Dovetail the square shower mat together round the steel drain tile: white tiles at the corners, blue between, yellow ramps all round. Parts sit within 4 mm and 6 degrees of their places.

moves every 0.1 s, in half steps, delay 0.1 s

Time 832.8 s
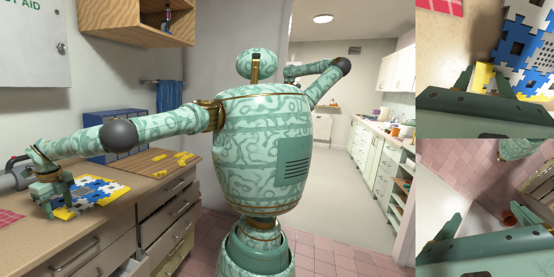C514 R620533584501600500414501449110e655474521 L380609413503599511536489592053e445534386

L501486498
L501492498
L500496500
hold
hold
L509496509495500502507
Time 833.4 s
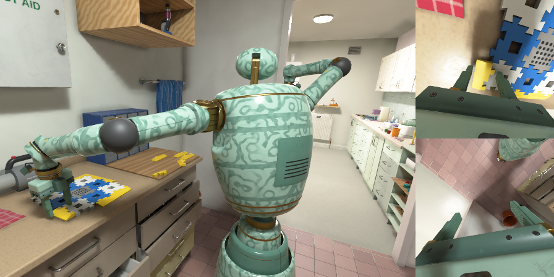C514 R620533584501600500414501449110e655474521 L380607413503599511536489592053e445534385

L518494519488500503500
L525494527482500505500
L528496530480500506500
L527502528482500505500
L520506523488500503500e497500503
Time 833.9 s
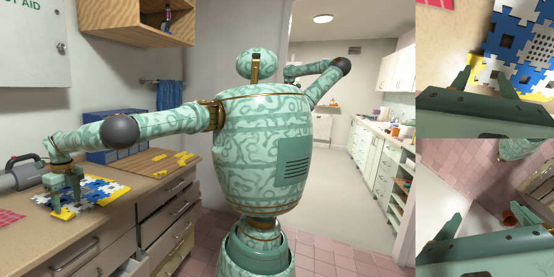C514 R620533584501600500414501449110e655474521 L385606419499600497537503593060e446531384

L512512512
L503514503
L501516498
L500516500503500499500
L500520500511500496500
